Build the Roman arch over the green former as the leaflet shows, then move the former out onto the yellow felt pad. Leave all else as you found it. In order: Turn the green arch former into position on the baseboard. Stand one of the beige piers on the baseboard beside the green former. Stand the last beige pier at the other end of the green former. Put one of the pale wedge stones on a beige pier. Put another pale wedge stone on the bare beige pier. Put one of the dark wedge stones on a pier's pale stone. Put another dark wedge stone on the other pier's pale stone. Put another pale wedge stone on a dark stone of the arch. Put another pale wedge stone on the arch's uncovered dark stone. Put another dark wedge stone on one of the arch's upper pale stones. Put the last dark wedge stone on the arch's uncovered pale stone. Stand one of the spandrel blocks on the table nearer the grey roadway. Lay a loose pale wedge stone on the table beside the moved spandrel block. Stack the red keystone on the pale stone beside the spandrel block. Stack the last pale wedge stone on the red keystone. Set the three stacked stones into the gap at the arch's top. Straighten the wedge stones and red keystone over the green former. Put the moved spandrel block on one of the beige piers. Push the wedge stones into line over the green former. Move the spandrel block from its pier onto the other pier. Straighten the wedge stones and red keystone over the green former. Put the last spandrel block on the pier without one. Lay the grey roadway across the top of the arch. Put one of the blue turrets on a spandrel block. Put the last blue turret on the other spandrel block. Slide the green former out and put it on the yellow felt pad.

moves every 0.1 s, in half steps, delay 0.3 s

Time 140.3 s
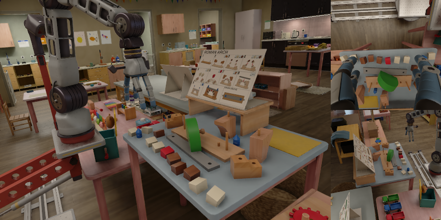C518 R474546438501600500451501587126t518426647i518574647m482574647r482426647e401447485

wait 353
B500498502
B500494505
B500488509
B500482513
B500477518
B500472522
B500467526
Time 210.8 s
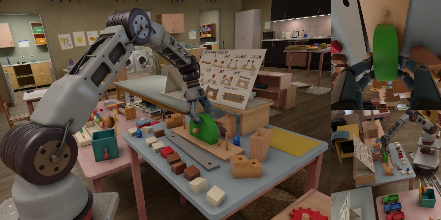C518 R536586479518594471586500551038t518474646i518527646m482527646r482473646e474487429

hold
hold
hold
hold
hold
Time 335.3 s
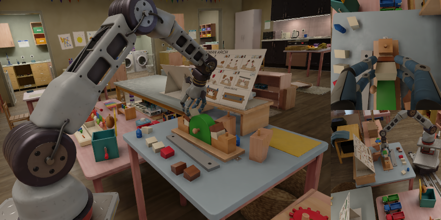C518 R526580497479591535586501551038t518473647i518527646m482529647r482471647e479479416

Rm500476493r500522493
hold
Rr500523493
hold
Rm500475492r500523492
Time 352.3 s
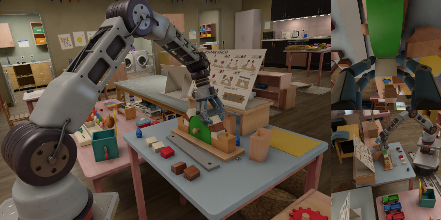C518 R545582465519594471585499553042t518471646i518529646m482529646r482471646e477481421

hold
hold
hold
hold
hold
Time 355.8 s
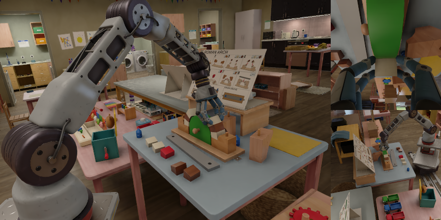C518 R545582465519594471585499553042t518471646i518530646m482529646r482471646e476481421

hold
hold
Rt500508498i500489497m500489497r500511497
Rt500501500i500499500m500499500r500501500
Rt500499500i500501500m500501500r500499500
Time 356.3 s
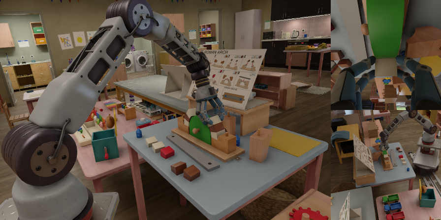C518 R545582465519594471585499553042t518471646i518530646m482529646r482471646e476481421

hold
Rt500499500r500499500
Rt500499500i500501500m500501500
Rt500496500i500504500m500504500r500496500
Rt500492500i500509500m500509500r500492500
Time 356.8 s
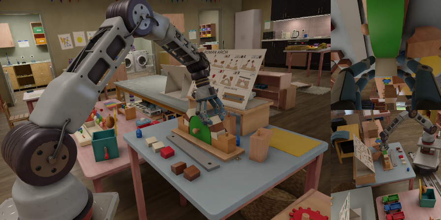C518 R545582465519594471585499553046t518469647i518532646m482531646r482469646e476481421

Rt500490500i500509500m500510500r500490500
R500494500m500507500r500493500
R500476500502500501500
R497456497506500502500
R483438480511500505500
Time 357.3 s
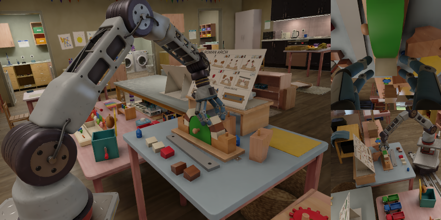C518 R545582465519594471585499553065t518459647i518540647m482541646r482460646e476481421

R464432462516502509500
R445450441521502513500
R430480429521502515500
R424506420521502515500
R421520422521502513500
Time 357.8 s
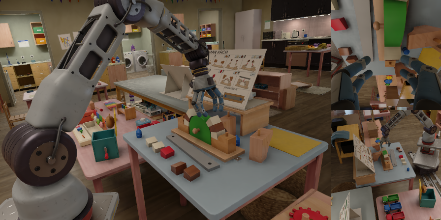C518 R538569458513597481585498552067t518458647i518541646m482542646r482459646e469468409

R425532423523502513500
R426538425521502513500
R430550427521500515500
R433558432521500515500
R445568441521502515500
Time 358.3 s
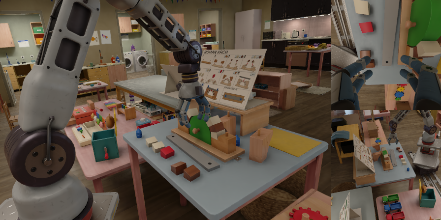C518 R516575437501600502586498551067t518458647i518541646m482542646r482459646e458455390

R456572453519502512500
R470572468515502511500
R483564480512500508500
R494550492509500505500
R497532497505500504500
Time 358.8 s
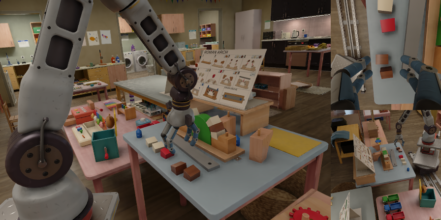C518 R505591425491598517587499549067t518458647i518541646m482542646r482459646e461455385

R498518499
hold
R500502500
R502500501
hold
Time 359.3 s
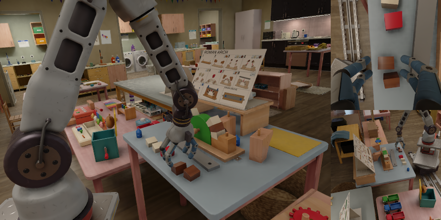C518 R504599424488597521587499549067t518458647i518541646m482542646r482459646e467458386

hold
hold
hold
hold
hold
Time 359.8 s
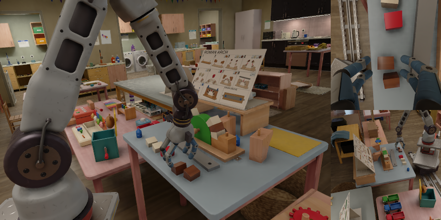C518 R504599424488597521587499549067t518458647i518541646m482542646r482459646e468458386

hold
hold
hold
hold
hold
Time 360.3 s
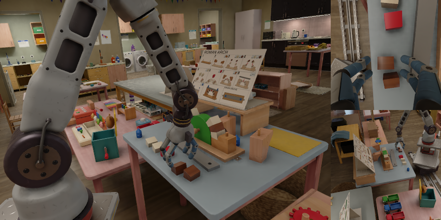C518 R504599424489597521587499549067t518458647i518541646m482542646r482459646e468458386

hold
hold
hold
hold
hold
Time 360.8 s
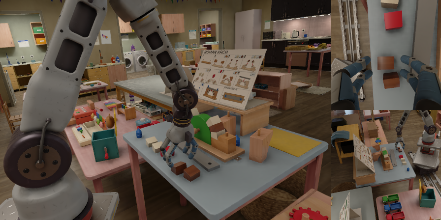C518 R504599424489597521587499549067t518458647i518541646m482542646r482459646e468458386

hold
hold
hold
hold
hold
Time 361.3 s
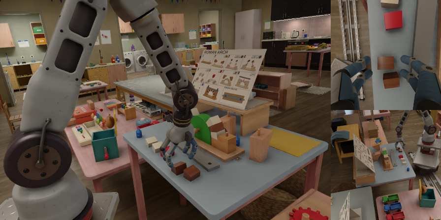C518 R504599424489597521587499549067t518458647i518541646m482542646r482459646e468458386

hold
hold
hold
R500502500
R500514500t500504500i500496500m500496500r500504500
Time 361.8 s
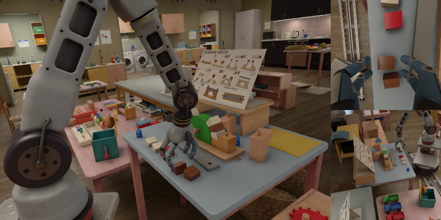C518 R504599424489597521587499549067t518458647i518541646m482542646r482459646e468458386

R500526500t500505500i500495500m500495500r500505500
R500534500t500505500i500495500m500495500r500505500
R498534499t500505500i500495500m500495500r500505500
R500530500t500505500i500495500m500495500r500505500
R500524500t500505500i500495500m500495500r500505500
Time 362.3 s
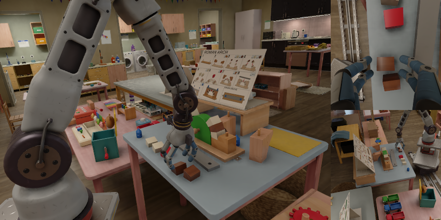C518 R504603424488597521587500549059t518463647i518537646m482538646r482463646e471460388

R500516500t500505500i500495500m500495500r500505500
R498510499t500505500i500495500m500495500r500505500
Rt500505500i500495500m500495500r500505500
Rt500502500i500497500m500497500r500503500
Rt500507498i500489498m500489498r500510498
